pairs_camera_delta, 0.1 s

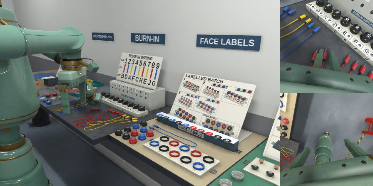R -219 38 772, 0 96 28, -20 27 -94, 110. L -278 76 1497, 18 49 85, 97 6 -24, 20. Base. Camera 528, -1 -96 -28

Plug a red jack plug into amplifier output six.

R: position x=+0 y=+0 z=+0 | L: position x=+0 y=+1 z=+1 rotation rx=+0.0 ry=+0.1 rz=+0.0 | base forward=+0 left=+0 turn_left=+0.0
